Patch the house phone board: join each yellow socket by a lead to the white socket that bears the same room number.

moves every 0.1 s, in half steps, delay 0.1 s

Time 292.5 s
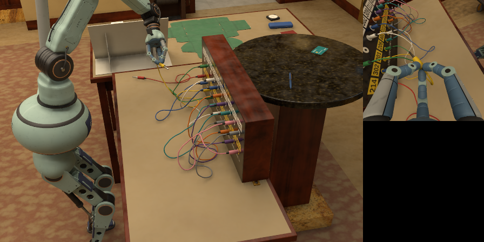C534 R465712681520560423424559526007t500484648i508501645m491501645e408617681

R535484512485422506500
R544490509484424505500
R557498506485428502500
R570510501486436499500
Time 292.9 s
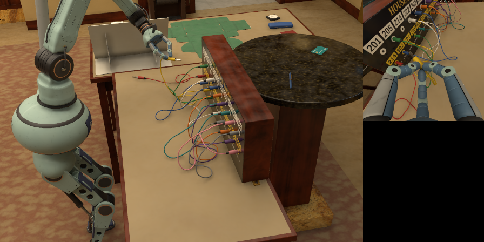C534 R475709684558554439421554472007t500484648i508501645m491501645e401611676

R576518495490452499500
R569522492495470499500
R552520490499486498500
R533514492
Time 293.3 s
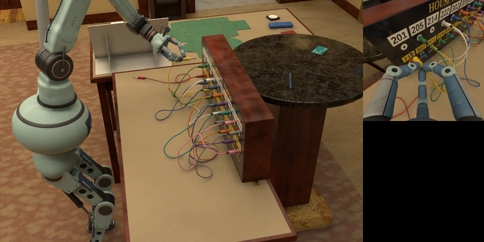C534 R490712685577550460437550441007t500484648i508501645m491501645e404611673

R517508497
R508502498
hold
R500500500
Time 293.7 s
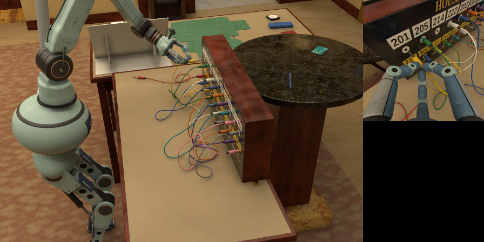C534 R495714684578550462438550440007t500484648i508501645m491501645e407613673

hold
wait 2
R501500502498496497500
R503502505500494496500
R506502506
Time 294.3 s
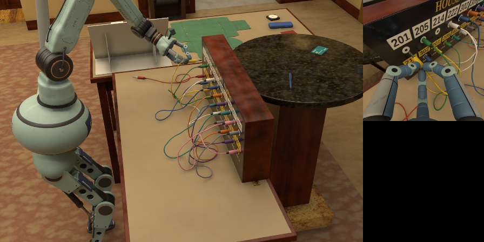C534 R495714684579549463439551439007t500484648i508501645m491501645e407613673

R508502502499500498500
R514500501
R521500504
R524498505
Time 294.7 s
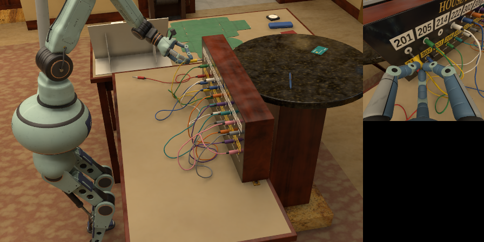C534 R497714685580548464441551438007t500484648i508501645m491501645e408614674

R524498505
R525496506
R527496507
R530498508
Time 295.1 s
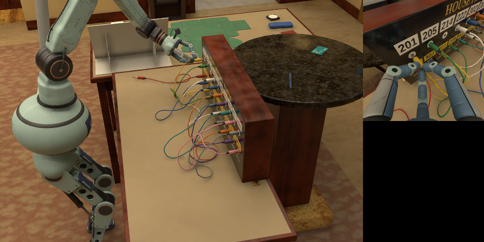C534 R502714686580548463441551438007t500484647i508502645m491502645e410615674

R530498508i486495492m514495492
R528500504
R521500504m514493492
Ri486494492m514494492
